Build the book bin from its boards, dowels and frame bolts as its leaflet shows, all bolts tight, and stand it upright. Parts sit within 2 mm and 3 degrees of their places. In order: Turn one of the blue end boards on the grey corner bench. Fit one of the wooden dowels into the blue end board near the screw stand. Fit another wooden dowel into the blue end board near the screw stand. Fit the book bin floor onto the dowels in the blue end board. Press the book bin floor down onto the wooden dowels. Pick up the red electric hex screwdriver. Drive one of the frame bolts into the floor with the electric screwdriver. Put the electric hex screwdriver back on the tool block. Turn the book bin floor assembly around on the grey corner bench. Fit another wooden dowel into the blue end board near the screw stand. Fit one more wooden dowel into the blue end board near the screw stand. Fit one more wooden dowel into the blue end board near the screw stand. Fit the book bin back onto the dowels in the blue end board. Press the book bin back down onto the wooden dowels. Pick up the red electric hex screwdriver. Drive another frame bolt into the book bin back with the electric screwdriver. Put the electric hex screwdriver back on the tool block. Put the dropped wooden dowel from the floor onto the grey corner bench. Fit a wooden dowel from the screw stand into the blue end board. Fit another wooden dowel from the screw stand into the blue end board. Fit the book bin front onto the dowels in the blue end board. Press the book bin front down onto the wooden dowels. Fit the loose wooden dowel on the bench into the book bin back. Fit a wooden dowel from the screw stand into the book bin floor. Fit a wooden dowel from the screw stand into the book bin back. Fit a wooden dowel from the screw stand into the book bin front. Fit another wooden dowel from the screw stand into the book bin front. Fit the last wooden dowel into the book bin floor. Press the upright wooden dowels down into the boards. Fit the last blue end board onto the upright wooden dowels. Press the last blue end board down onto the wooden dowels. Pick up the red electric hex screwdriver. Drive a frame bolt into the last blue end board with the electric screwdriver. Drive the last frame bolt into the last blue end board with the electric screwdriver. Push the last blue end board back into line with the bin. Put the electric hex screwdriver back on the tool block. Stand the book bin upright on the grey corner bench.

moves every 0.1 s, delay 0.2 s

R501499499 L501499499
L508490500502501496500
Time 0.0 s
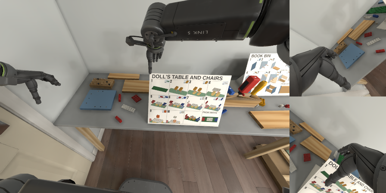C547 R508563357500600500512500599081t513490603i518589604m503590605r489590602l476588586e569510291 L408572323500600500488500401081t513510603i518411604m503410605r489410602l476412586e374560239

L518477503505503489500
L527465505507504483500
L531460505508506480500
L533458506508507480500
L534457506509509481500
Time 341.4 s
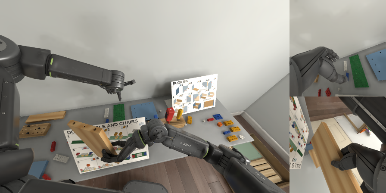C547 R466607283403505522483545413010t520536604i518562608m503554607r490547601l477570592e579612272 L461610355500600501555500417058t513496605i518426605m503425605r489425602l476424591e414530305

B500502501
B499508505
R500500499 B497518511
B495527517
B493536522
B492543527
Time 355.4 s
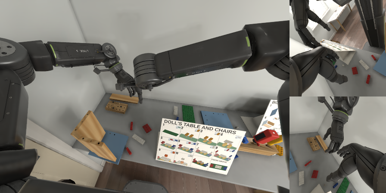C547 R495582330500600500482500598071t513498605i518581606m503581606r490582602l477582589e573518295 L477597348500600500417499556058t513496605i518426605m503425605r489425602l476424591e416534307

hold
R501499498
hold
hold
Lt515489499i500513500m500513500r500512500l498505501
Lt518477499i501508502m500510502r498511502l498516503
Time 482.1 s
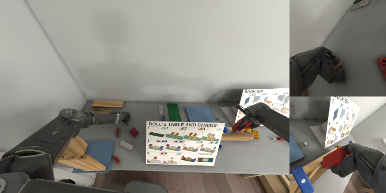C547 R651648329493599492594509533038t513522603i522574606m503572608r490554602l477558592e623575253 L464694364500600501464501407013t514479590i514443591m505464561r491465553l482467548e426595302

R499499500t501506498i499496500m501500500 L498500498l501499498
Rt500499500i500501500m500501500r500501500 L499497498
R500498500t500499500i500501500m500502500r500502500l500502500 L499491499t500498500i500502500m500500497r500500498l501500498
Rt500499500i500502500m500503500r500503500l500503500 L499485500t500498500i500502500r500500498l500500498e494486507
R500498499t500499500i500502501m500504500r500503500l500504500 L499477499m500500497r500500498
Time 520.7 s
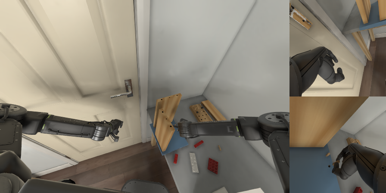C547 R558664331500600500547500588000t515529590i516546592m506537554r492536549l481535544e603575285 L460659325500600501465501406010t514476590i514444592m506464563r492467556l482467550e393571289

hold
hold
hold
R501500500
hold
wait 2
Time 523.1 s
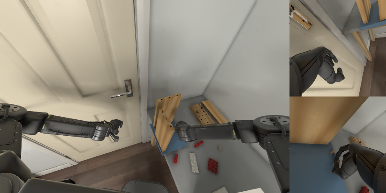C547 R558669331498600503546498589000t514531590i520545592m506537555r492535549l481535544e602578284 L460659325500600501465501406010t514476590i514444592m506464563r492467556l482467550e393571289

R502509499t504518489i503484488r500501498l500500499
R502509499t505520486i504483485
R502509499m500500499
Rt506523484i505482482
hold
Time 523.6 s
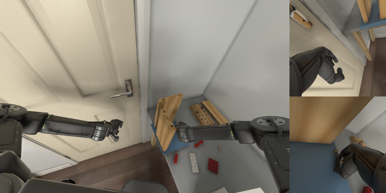C547 R558671331498600503546498589000t513534589i517540591m506538553r492536548l482535543e601580284 L461659326500600501465501406010t514476590i514444592m506464563r492467556l482467550e393571290

hold
R502502498
R502499498t504516490i503489489m500498503r500499501l501500501
R502498498t502502498i500503497m500497506r500499503l501499503
Rt501491501i498514501m500498508r500497506l500499504
R502498499t501489502i498516501m500499506r500498507l500499503
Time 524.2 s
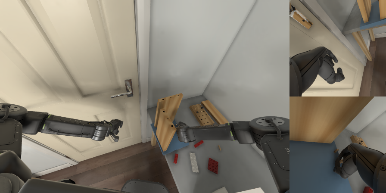C547 R558671331498600503546499589000t513534590i517540591m506539552r492536547l482535543e601580284 L461660326500600501465501406010t514476590i514444592m506464563r492467556l482467550e393571290

R502497499t501490502m499500505r500499505
R502495499t500495500i498509501m499500504l500500501
R500491499i499502500m499500505r500500501l500500501
R499486499m500500503r500500501l500500501
R500482499m500500501l500500501
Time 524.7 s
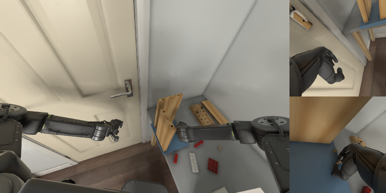C547 R558670330498600503546498589009t514524591i515556592m505537560r492534555l482533547e602579284 L460659326500600501465501406010t514476590i514444592m506464563r492467556l482467550e393571290

R500480499i500499500l501499502
R500481500i500499500
R500487499
hold
R500497499
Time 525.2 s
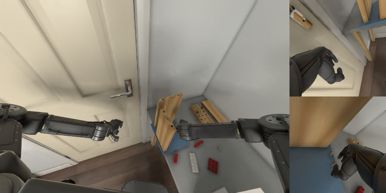C547 R558663330498600503546498589010t514523590i514556592m505536563r492534556l482533549e604575283 L460659325500600501465501406010t514476590i514444592m506464563r492467556l482467550e393571290

hold
hold
R512485501e509486496
R524471501
R537466495501501500500
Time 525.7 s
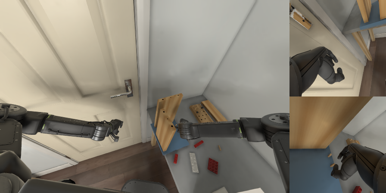C547 R558661330498600503546498589010t514523590i514556592m505536562r492534556l482533550e605574283 L460659325500600501465501406010t514476590i514444592m506464563r492467556l482467550e393571289

R544471486500502500500
R549476480500502500500
R549478478500503500500
R549479478e531487448
R549479477500503500500e527491444
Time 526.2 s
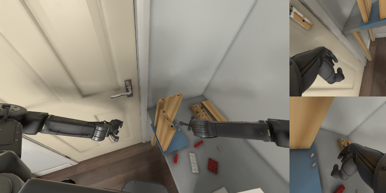C547 R573650327498600503547498588010t514523590i514556592m505536562r492534556l482533550e617564272 L460660325500600501465501406010t514476590i514444592m506464563r492467556l482467550e393571289

R550479478e524490441
R550478477500502500500e518490442
R550479477500502500500
R546480478500503500500
R533486485
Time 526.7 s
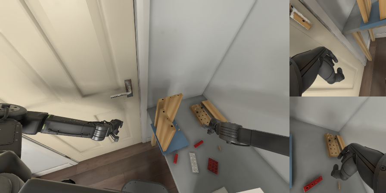C547 R595641318498600503550498586010t514523590i514556592m505536562r492534556l482533550e628559248 L460659326500600501465501406010t514476590i514444592m506464563r492467556l482467550e392571290

hold
hold
hold
hold
hold
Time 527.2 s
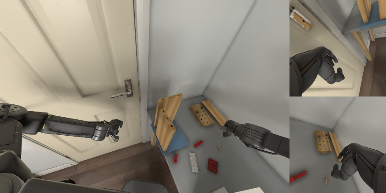C547 R607635313498600504552498585010t514523590i514556592m505536562r492534556l482533550e631557233 L460660326500600501465501406010t514476590i514444592m506464563r492467556l482467550e392571290

hold
R499499498
hold
hold
hold
B504501504
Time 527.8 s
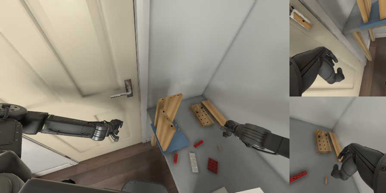C547 R607635313498600503552498585010t514523590i514556592m505536562r492534556l482533550e631557233 L460660326500600501465501406010t514476590i514444592m506464563r492467556l482467550e392571290

B513503516
B522506527
B524506528
B516504518
hold
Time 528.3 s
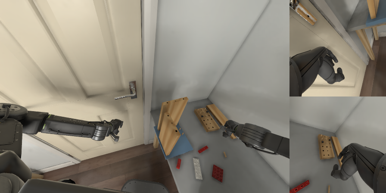C547 R607635314498600504552498585010t514523590i514556592m505536562r492534556l482533550e630557235 L460659327500600501465501406010t514476590i514444592m506464563r492467556l482467550e392571292

hold
hold
hold
hold
hold
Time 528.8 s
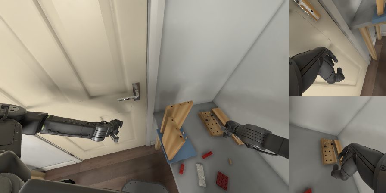C547 R607635313498600504553498585010t514523590i514556592m505536562r492534556l482533550e631557234 L460659326500600501465501406010t514476590i514444592m506464563r492467556l482467550e392571291

hold
hold
R500498497500500500500
hold
hold
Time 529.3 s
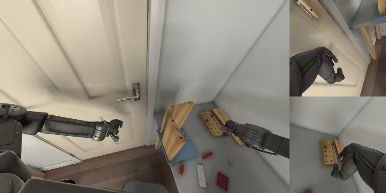C547 R607635313498600503553498585010t514523590i514556592m505536562r492534556l482533550e631557233 L460659326500600501465501406010t514476590i514444592m506464563r492467556l482467550e392571290

R499500500
L499500499
R499505498e500506501 L499505498e500506500
R500513498e500514501 L500514499e500514500
R500523499e500521502 L500523499e501523501
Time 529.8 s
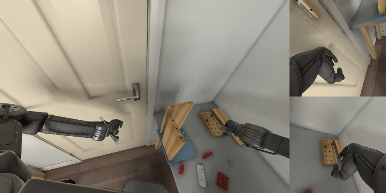C547 R607635313498600503552498585010t514523590i514556592m505536562r492534556l482533550e631557233 L460660326500600501465501406010t514476590i514444592m506464563r492467556l482467550e392571290

R500529500e500526503 L500529500e502528501
R500530500e500527503 L500530499e502529501
R499527499e500527502 L499527499e501527501
R499520499e500526498 L499520499e499523500
L499511499
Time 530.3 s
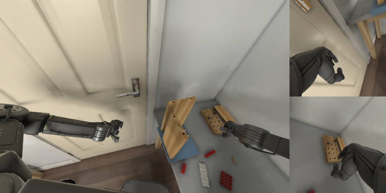C547 R607637313498600503552499585010t514523590i514556592m505536562r492534556l482533550e631556234 L460661326500600501465501406010t514476590i514444592m506464563r492467556l482467550e393571290

hold
hold
hold
R494499502501504507500t500496500i500503500
R489497505502507514500t499491501i499509500
R485495507503510519500t498487501i498514500
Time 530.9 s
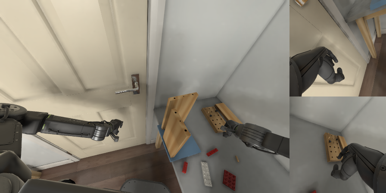C547 R607635313498600503552498585010t514523590i514556592m505536562r492534556l482533550e631557233 L460659326500600501465501406010t514476590i514444592m506464563r492467556l482467550e392571290

R484495507503511520500t499485507i499517507
R483494508503511520500t499484511i499517513
R483493509502511520500t500483512i500514512
R484492510502511520500t501484506i500510505
R484491510502512520500t501490502i501507500
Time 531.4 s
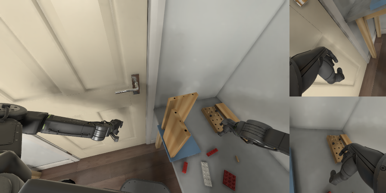C547 R601634316474596508563510577037t513506597i512576599m505536563r492534556l482533550e631557234 L460660326500600501465501406010t514476590i514444592m506464563r492467556l482467550e392571290

R485490510502512520500t500495499
R485490510502512521500t499497499i500503499
R485489511502511521500
R486488511502512520500t500499500
R487487511501512520500
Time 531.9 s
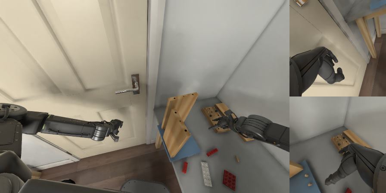C547 R593630321449584518569529566059t513490603i513589604m505536563r492534556l482533550e631557235 L460660326500600501465501406010t514476590i514444592m506464563r492467556l482467550e392571290

R487487512501512520500
R488486512501512520500
R489486512501512520500
R490485512501512520500
R491484512500512520500
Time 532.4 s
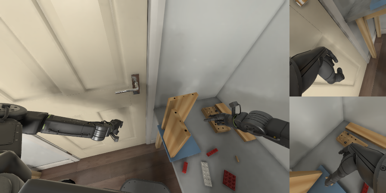C547 R587624326431567529569547555059t513489603i513586605m505536563r492534556l482533550e631557237 L460660326500600501465501406010t514476590i514444592m506464563r492467556l482467550e392571290

R491484512500512520500
R492483513500512520500
R493483513500512520500
R494483513500512520500
R495483513500512520500
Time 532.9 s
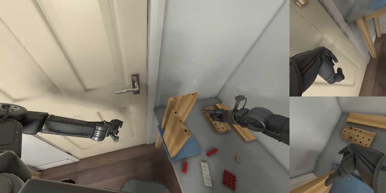C547 R582616333420542544559569542059t513489603i513586605m505536563r492534556l482533550e630557238 L460660326500600501465501406010t514476590i514444592m506464563r492467556l482467550e392571290

R495483513500512520500e500497507
R497483512499512520500
R498483513499512520500
R499483512499512520500
R499483512499512520500
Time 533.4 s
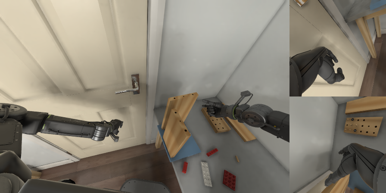C547 R580608340421518558542585532059t513489603i513586605m505536563r492534556l482533550e630556240 L460660326500600501465501406010t514476590i514444592m506464563r492467556l482467550e392571290

R500483512499512520500
R502483513499511520500
R503484513499511520500
R504484512499511520500
R504485512498512520500
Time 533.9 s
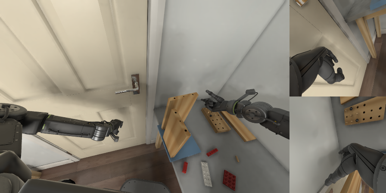C547 R581601346430496572520595524059t513489603i513586605m505536563r492534556l482533550e630556242 L460660326500600501465501406010t514476590i514444592m506464563r492467556l482467550e392571290

R505485511498512520500
R506485512498511520500
R506485511498511520500
R507486511498511520500
R507486511499511520500
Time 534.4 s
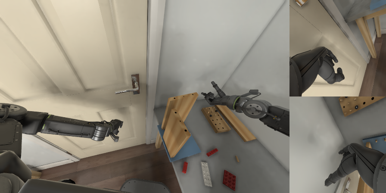C547 R583594352448480583494598520059t513489603i513586605m505536563r492534556l482533550e630556243 L460660326500600501465501406010t514476590i514444592m506464563r492467556l482467550e392571290

R509488511498511521500
R509489510498511521500
R510489510498511520500
R511489510498511520500
R511490509498511520500
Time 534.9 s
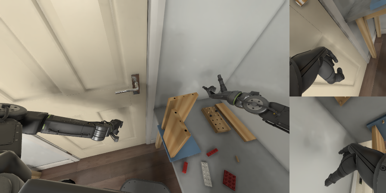C547 R588588358470470590467592520059t513489603i513586605m505536563r492534556l482533550e629558245 L460660326500600501465501406010t514476590i514444592m506464563r492467556l482467550e392571290

R511492509498511521500
R512493508498511520500
R513493508498511520500
R513494508498511520500
R513494508498511521500
